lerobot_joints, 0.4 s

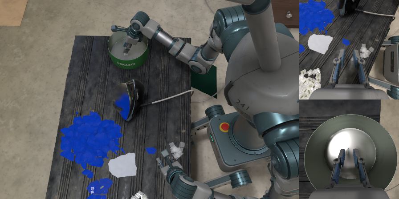R joints 27 10 46 100 15 -90 153, 442 -561 53, 37 -12 -92, -28 -96 1, 24. L joints 19 19 -19 123 51 -80 133, 414 48 111, 14 -69 -71, -98 -20 0, 24. Torso joints 87. Base. Camera 495 368 1323, -7 -44 -90, -97 24 -4
{"right_j1.pos": 26.7, "right_j2.pos": 10.3, "right_j3.pos": 45.8, "right_j4.pos": 100.4, "right_j5.pos": 14.9, "right_j6.pos": -89.5, "right_j7.pos": 153.1, "right_grip.pos": 25, "left_j1.pos": 19.2, "left_j2.pos": 19.5, "left_j3.pos": -19.5, "left_j4.pos": 122.9, "left_j5.pos": 51.3, "left_j6.pos": -80.3, "left_j7.pos": 133.3, "left_grip.pos": 25, "t1.pos": 86.8, "forward.pos": 0.0, "left.pos": 0.0, "turn_left.pos": 0.0}

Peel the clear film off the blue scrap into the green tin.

{"right_j1.pos": 26.0, "right_j2.pos": 12.1, "right_j3.pos": 47.8, "right_j4.pos": 112.6, "right_j5.pos": 17.4, "right_j6.pos": -102.5, "right_j7.pos": 155.5, "right_grip.pos": 25, "left_j1.pos": 19.2, "left_j2.pos": 19.5, "left_j3.pos": -19.5, "left_j4.pos": 122.9, "left_j5.pos": 51.3, "left_j6.pos": -80.3, "left_j7.pos": 133.3, "left_grip.pos": 25, "t1.pos": 86.8, "forward.pos": 0.0, "left.pos": 0.0, "turn_left.pos": 0.0}
